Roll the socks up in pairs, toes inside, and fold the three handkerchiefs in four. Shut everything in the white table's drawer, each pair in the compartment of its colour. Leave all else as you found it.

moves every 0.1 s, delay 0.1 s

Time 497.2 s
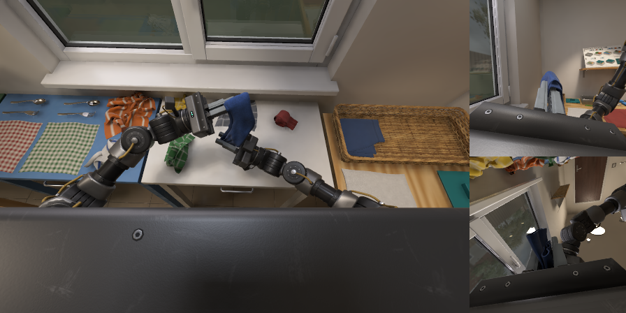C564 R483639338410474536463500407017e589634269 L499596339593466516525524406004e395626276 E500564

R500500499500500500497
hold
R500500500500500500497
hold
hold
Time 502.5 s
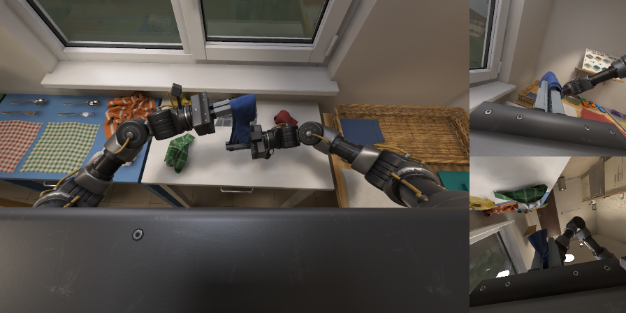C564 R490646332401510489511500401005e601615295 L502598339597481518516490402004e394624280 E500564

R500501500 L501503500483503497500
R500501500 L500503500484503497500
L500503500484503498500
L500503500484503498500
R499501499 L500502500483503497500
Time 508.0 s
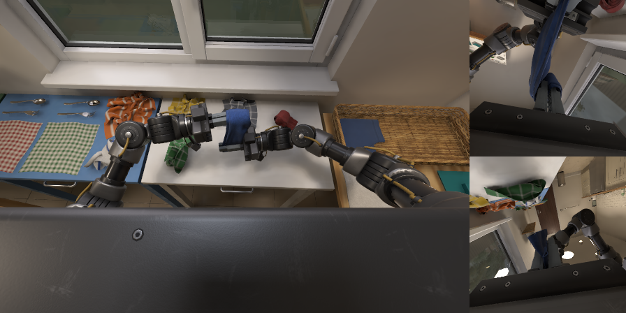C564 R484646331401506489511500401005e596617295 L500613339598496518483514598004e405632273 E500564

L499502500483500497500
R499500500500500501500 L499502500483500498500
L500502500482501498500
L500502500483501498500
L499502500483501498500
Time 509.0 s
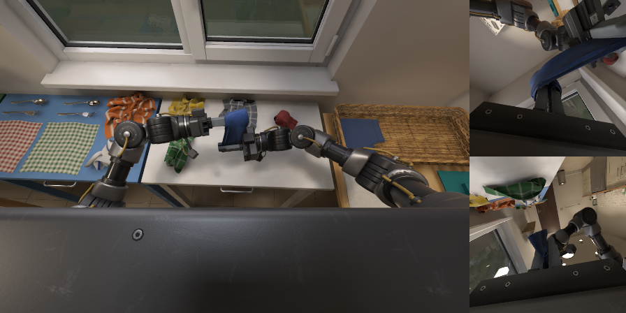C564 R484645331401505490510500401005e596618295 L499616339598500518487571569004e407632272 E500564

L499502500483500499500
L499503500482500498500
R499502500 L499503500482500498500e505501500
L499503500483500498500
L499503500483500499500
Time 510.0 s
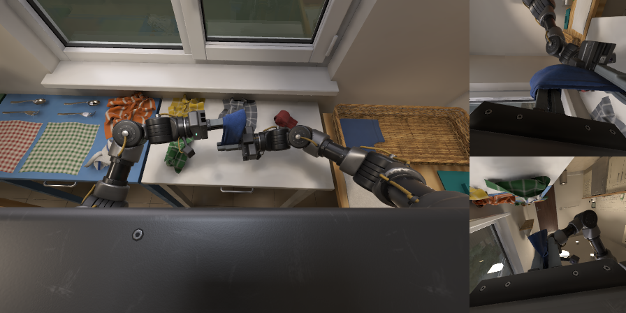C564 R483646332401504489511511401005e594618296 L498620339598507518490598517004e409633272 E500564

R498505514518499501500 L499509501489499501500
R499506515518500501500 L499510501489499501500
R499506515518500501500 L499511500490500501500
R499505514517499501500 L500511500490500501500
R498504512517499501500 L500510501489499501500
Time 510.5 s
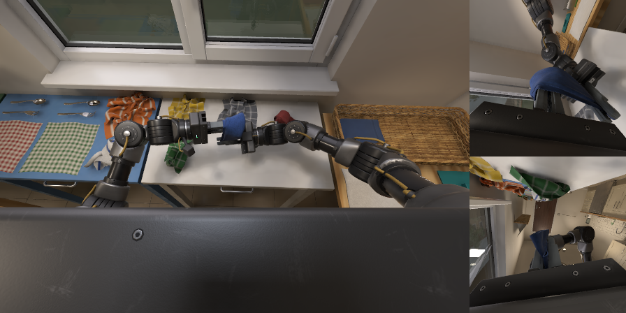C564 R482649340401505489512542410005e590614302 L497626339598511518489599498004e409633272 E500564

R499504511517499501500 L500509500489498501500
R499504509517498500500 L499509500490498501500
R499503508517497500500 L499509500491498501500
R499503507517497500500 L499509500491498501500
R499503507517497500500 L500509500491498501500
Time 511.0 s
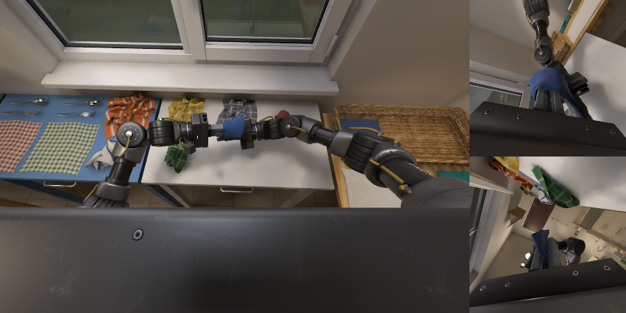C564 R481651345401507488514566426005e586610308 L497630340597516518488597481004e409633272 E500564

R499503507517497499500 L500509500491498500500
R499503507517497499500 L500509500491498500500
R499503507518497500500 L500509500490498501500
R499503506517497500500 L500510500490498501500
R500503506517497500500 L500510500491498501500
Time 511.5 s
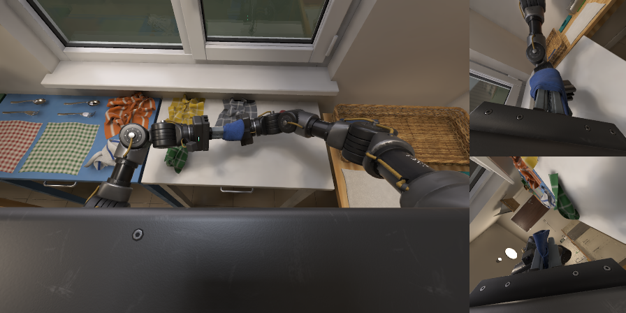C564 R481653348402512485518587454005e583606312 L497636340596521519488592463004e410634271 E500564

R500504505517497500500 L500511499490498501500
R500504505517497500500 L500511499489498500500
R501505504517496499500 L500512500488497500500
R501506504517495499500 L500513500486496500500
R502506504517495499500 L501514499485495499500
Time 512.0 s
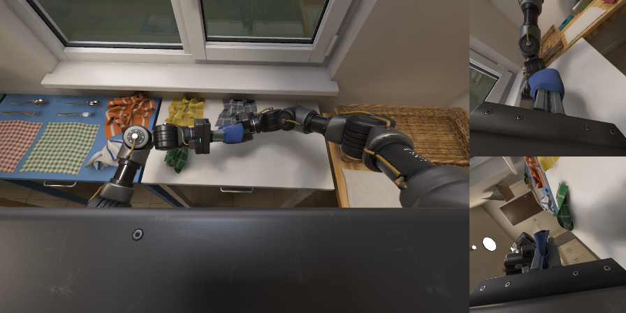C564 R481655350403518483521597484005e581602316 L497642341595525519489583446004e411634271 E500564

R503507504516495498500 L501515499485495499500
R503507504516495498500 L500516499485496499500
R503507504517495499500 L500516499485496499500
R502508503517495499500 L500517498485496500500
R503509503516495498500 L501517498484496500500
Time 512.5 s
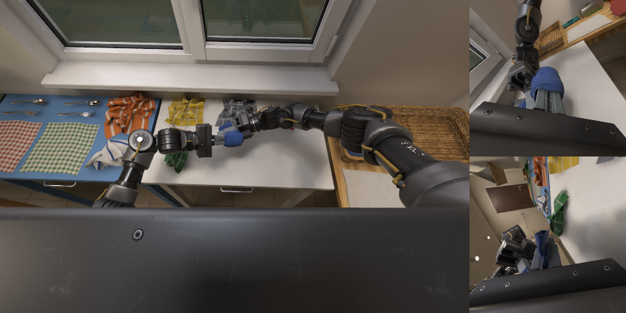C564 R482659351405526480523596516005e579599319 L497650342594528521497567425004e414635270 E500564

R503509503514494498500 L501517497484495499500
R503509502513494498500 L500517497483495498500
R502510502512494498500 L499519496482494498500
R502510503512495498500 L500519496483494499500
R502509503509496498500 L500516496486496500500
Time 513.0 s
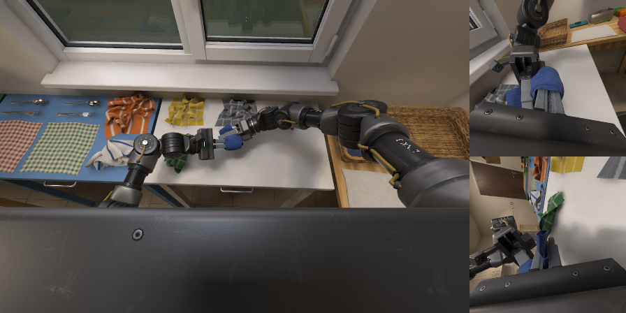C564 R483665351409534478522588541005e576597321 L497659342592531523507543410004e416636269 E500564

R503505503507497498500 L500512495489498500500
R502501503 L500508495493499500500
hold
L499504495497501501500
hold
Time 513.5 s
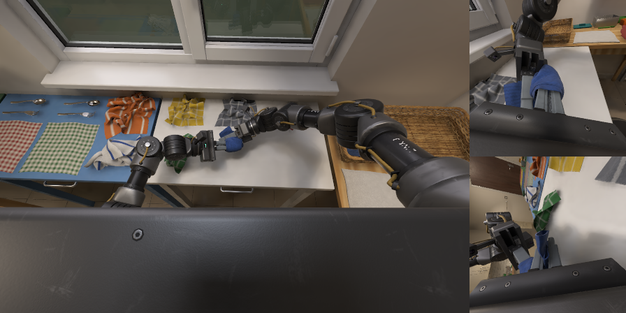C564 R483668350410537477523584549005e574597321 L497662342592532523512534407004e418637268 E500564

hold
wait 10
R501496508501500500514 L499506496495501501490
R501495512503500499516 L499508496493501502500
R501496517503500498500 L499509497493500502500
R499500517503501498505 L500508500495499500500
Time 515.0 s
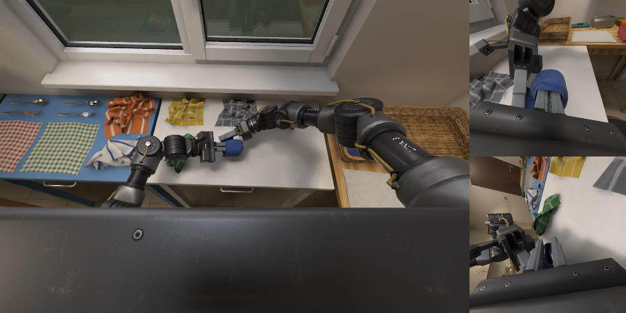C564 R483667353410538479523583550021e574596322 L497664341592535520510529405004e418636269 E500564

R499499520505501498500 L500511499496498499500
R502497521507500497506 L499512499496498499500
R505495519509500496500 L500514499495498499500
R508494517511499495506 L500515500495498499500
R511494511512497494500 L500513500496498499500
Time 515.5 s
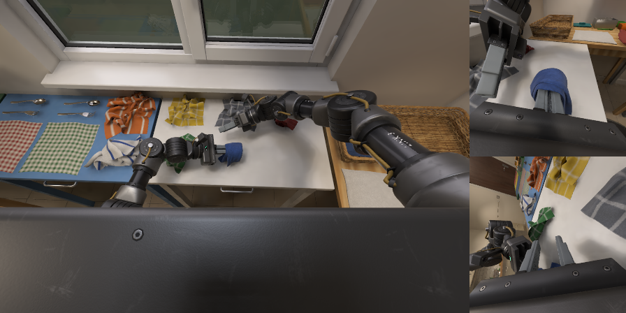C564 R484665363412545484527576559032e569592324 L497670341591535520513521403004e419636269 E500564

R512495505512495494506 L500510500496499499500
R513496499511493494500 L500508500497499500500
R513497496510491493505 L500506499498499500500
R514497495510490492500 L500505499498499500500
R514497493511490493505 L500505500
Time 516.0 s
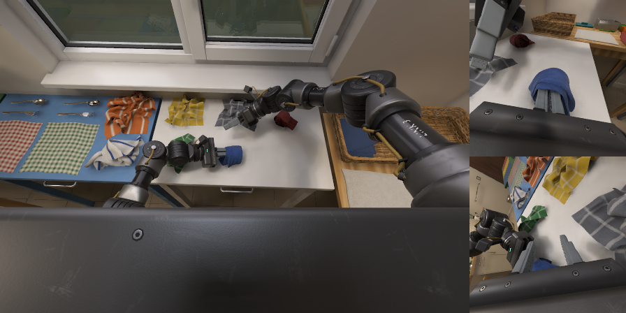C564 R491663366419557486528558576049e574582328 L497675341591536520515515402004e420636270 E500564

R514497492511491493500 L500504500498499500500
R514498491510491493505 L500503500498499499500
R513498491510491493500 L500503500
R511499490510491493505 L500502500498500500500
R509499490510491493500e505486503 L500502500498499500500
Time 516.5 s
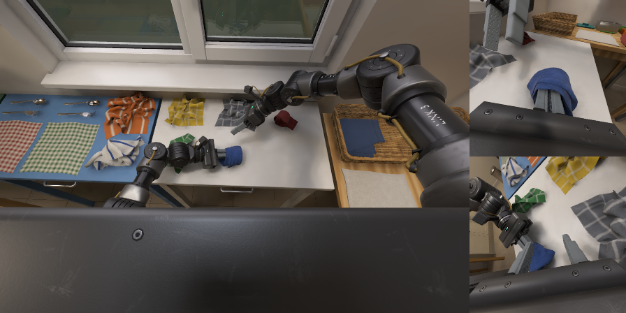C564 R498662361430570486520538590059e578570332 L497677341591535520517512402004e420636270 E500564

R507500490510490493506e505492501 L500501500498499500500
R505501490510490493500e502492501
R503501489509489492506e495491503
R502503487508488492500e492491503
R501503486508488492506e492494503 L499500500
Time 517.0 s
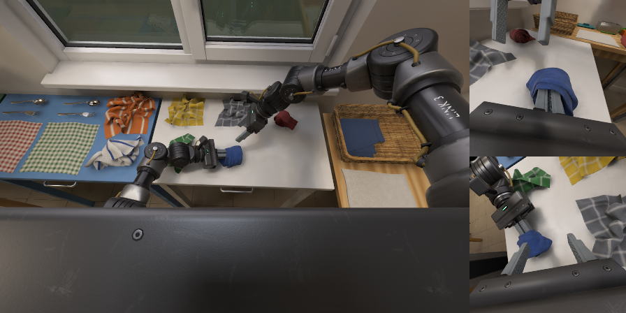C564 R501662357441580488508520598076e580564333 L497678341591536520517510402004e421636271 E500564

R502504485508489493500e493496503
R502504483507489493506e494498502
R502504482507488493500e492496502
R501504483507488493500
R501504486506491494500
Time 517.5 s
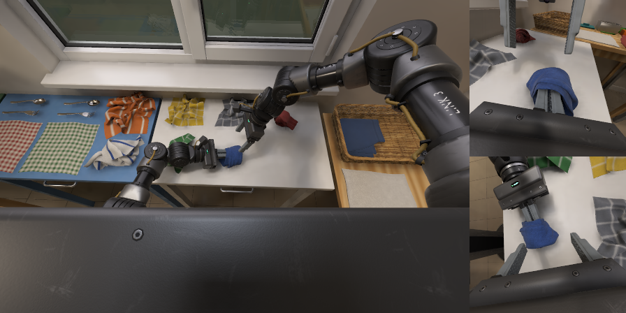C564 R502664349455589489489507599088e576562334 L497678341591536520517510402004e421636271 E500564

R501503490504494496500
R500502495502497498500
R500501498501499499503
hold
hold
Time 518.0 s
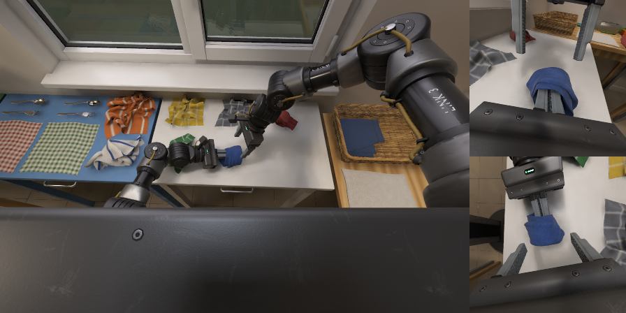C564 R503666343464593492476499597091e573560335 L497678341591536520517510402004e421636271 E500564

hold
hold
R500503499500500500504
R499508497500500499511
R499512496e498513498
R498514496500501498506e498519497
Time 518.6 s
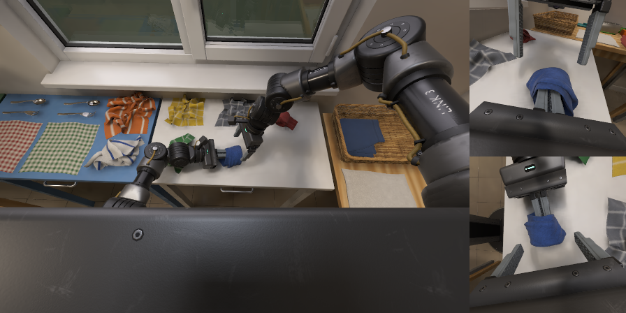C564 R502668342464593492476500597102e572561335 L497678341591536520517510402004e421636271 E500564

R498515497
R497516498500500499500
R496515500500500499500
R496515500500500499493
R496515500
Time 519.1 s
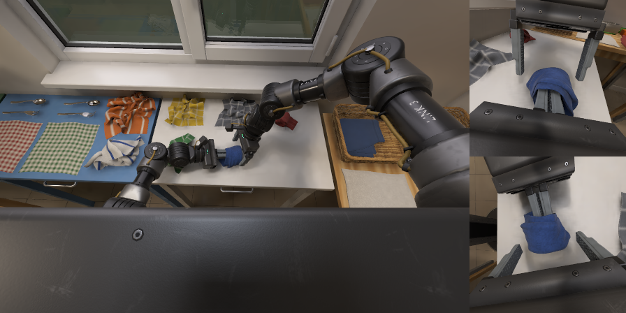C564 R501676342467594492477501597108e569569333 L497678341591536520517510402004e421636271 E500564

R495514501500500500482
R497512501
R498508501
R499504500
hold
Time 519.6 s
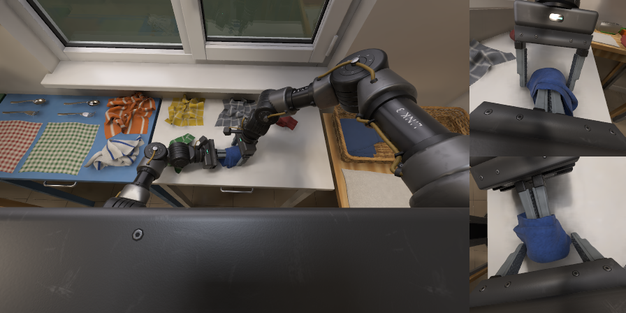C564 R499682342467594491477501597090e566574332 L497678341591536520517510402004e421636271 E500564

hold
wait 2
R500500500500500500494
hold
R500500500500500500494
R500500500500500500494
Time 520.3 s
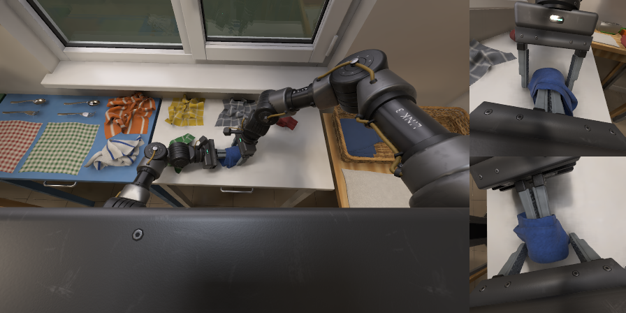C564 R499682342467594492477501597084e566574332 L497678341591536520517510402004e421636271 E500564

R500500500500500500494
R499500500500500500494
R499500500500500500494
R500500499500500500494
R500500499500500500494
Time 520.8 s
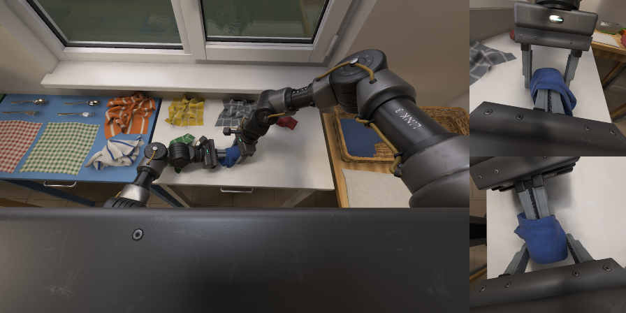C564 R499682342467594492477501597069e565575332 L497678341591536520517510402004e421636271 E500564

R500500500500500500494
R500500500500500500494
R500500500500500500494
R500499500500500500494
R500499500500500500494
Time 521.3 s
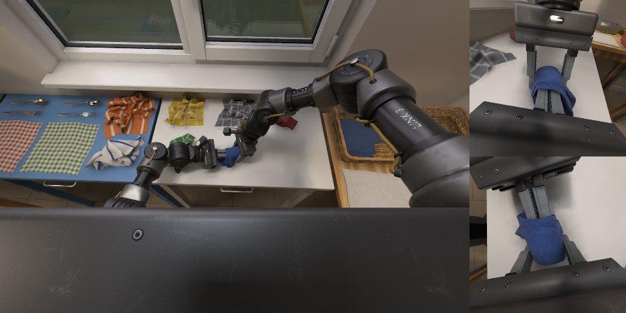C564 R499682342467594492477501597054e565575332 L497678341591536520517510402004e421636271 E500564

R500500500500500500494
R500500500500500500494
R500500500500500500494
R500500500500500500494
hold
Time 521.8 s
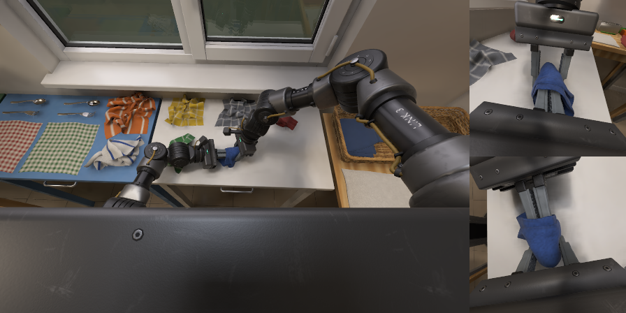C564 R499682342467594492477501597040e565574332 L497678341591536520518510402004e421636271 E500564

R500500500500500500494
hold
R499500500500500501494
hold
R499500501500500500494
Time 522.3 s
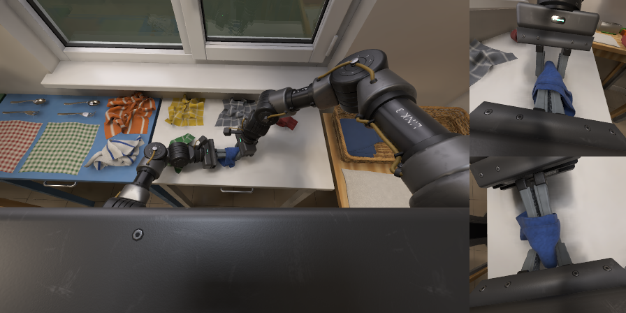C564 R499682342467594492477501597027e566574332 L496678341591536520518510402004e421636271 E500564

hold
R499499501500501500494
hold
R498500500500500501494
hold
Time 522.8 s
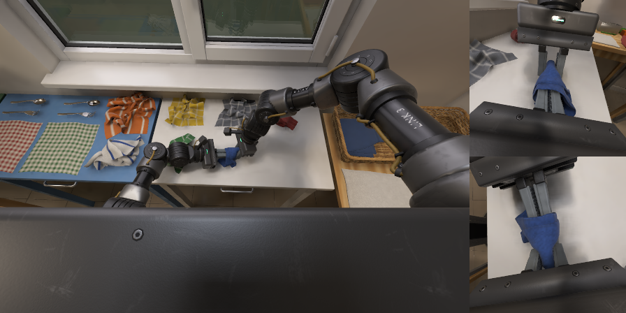C564 R500682342467594492477501597019e566574332 L496678341591536520518510402004e421636271 E500564

R498500500500500500494
hold
hold
hold
R499499500500500500495
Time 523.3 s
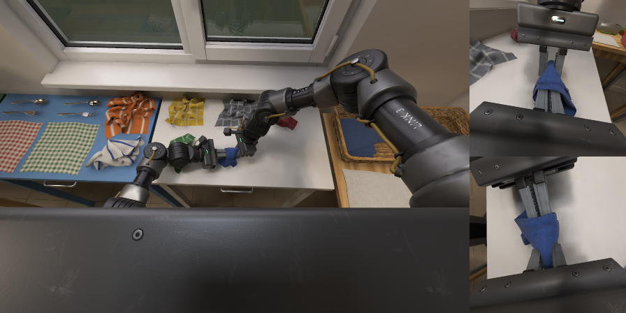C564 R499682342467594492477500597015e566574332 L496678341591536520518509402004e420636271 E500564

R499499500500500500504
hold
R498500500
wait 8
L502501499500500500510
L502501499500500500505
hold
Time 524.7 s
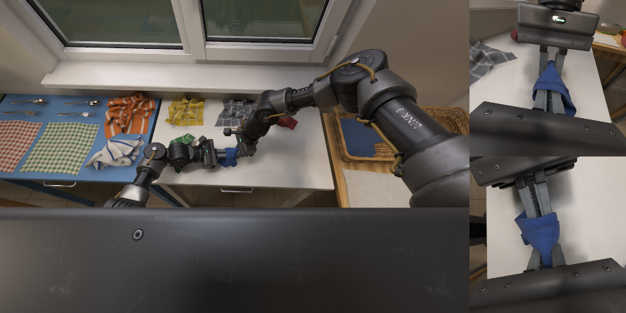C564 R499682342467594492477500597014e566574332 L496678341591536520518509402011e420636270 E500564

L502501499500501500500
R498500501500500501504
hold
L502500499
L501500499
L499500499
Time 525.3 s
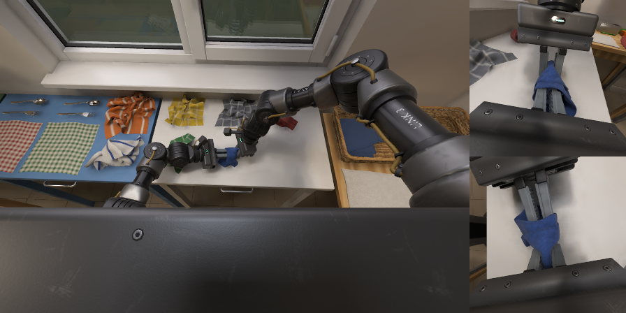C564 R499682342467594492477500597014e566574332 L496678341591536520518509402007e420636271 E500564

L497499498
R499500500 L496498498
L495498498
L493498498
L492497498
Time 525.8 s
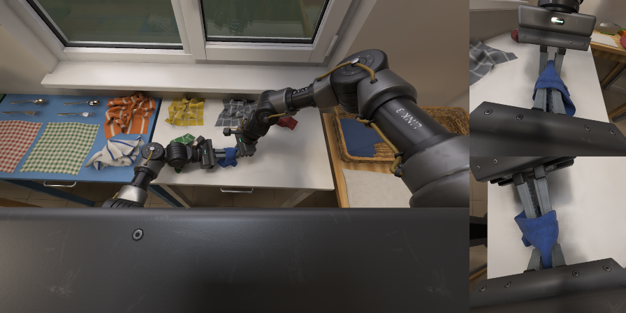C564 R499682342466594492477500597014e566574332 L494677341591536520518509402007e419636270 E500564

L492496498
L491497498
L491497498
L491496498
L492496498
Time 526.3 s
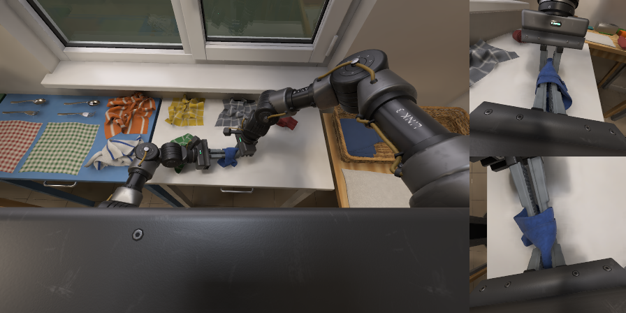C564 R499682342466594492477500597013e566575332 L490675340591536520518509402007e416636268 E500564

L491497498e499501497
L490497498e500501497
L490496498e500501497
L490495498e500501497
L490495497e500501497
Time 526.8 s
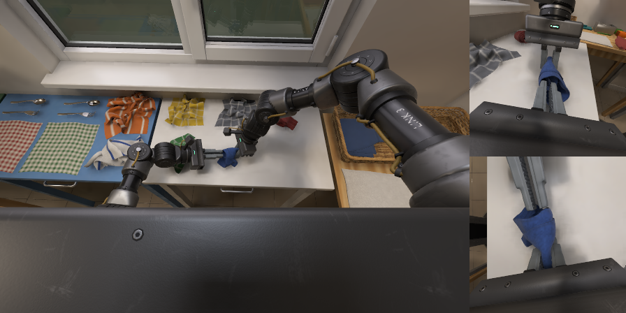C564 R499682342466594492477500597013e566574332 L485673339591536520518509402007e415636267 E500564

L489496497e500501497
L489496498e501501498
L492496499e501500499
L496498499e501500500
hold
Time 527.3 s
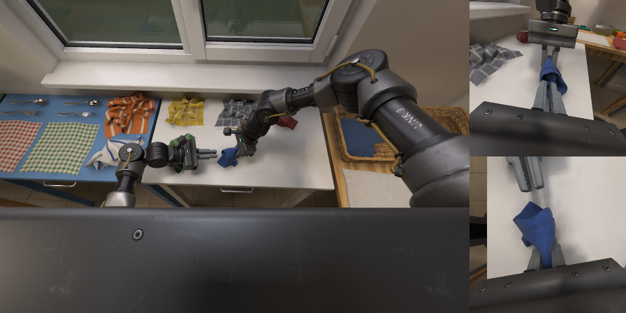C564 R499682342466594492477500597013e566575332 L480671337591536520518509402007e415637265 E500564

hold
hold
R501494500500501499500 L499497501504501502500e493499499
R501487500500501497500 L498494501508503504505e486498497
R501480501501500496500 L497492500512504506500e482497496
R501477500501500495500 L496490500515505506503e482496495
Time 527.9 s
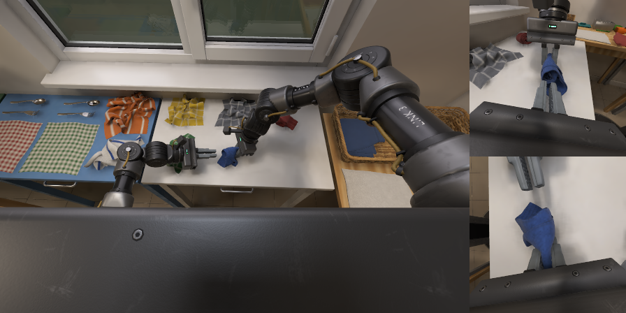C564 R499681342467594492478500597013e566572332 L479670337591537520516514402007e413636265 E500564

R502477500501500495500 L495489500517505507500e485496495
R502479500501500495500 L495488500516505507500
R503480501501502495500 L495487501516505507500
R503480500500505495500 L494486501516506508503
R504481500500507495500 L493485502515507508500e483494503
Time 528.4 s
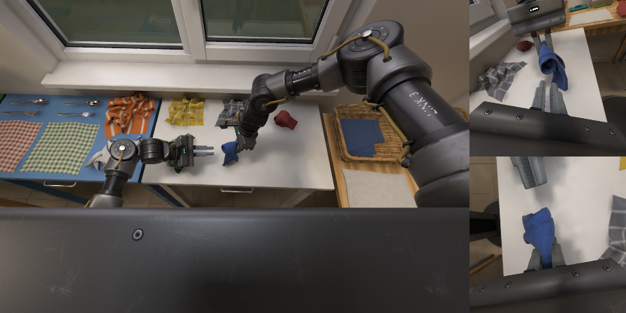C564 R500668342476597495479500598013e564562335 L477664338588542524503544410010e406635262 E500564

R505481501501509494500 L493483502514507508505e478491507
R506482501501509494500 L492482503515507508500e480491508
R507483500500509494500 L492482504515507508500
R509484500500509494500 L492482505515507508500
R509485500501509494500 L493483505514507508504
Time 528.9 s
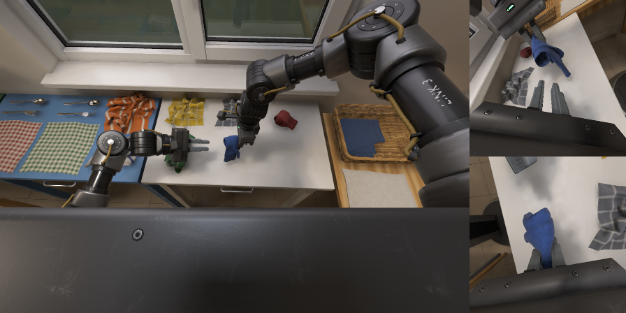C564 R503659342485599499492500600013e563553336 L473656339584548525485564425015e396631265 E500564

R510487501501509494500 L494486505514507508500e485489510
R510489500501510495500 L494488506515507509500e481486511
R510492500500511497500 L495492506514508509500
R511494500500513499500 L497495506513508508503
R514495499500515501500 L499497507512508509500
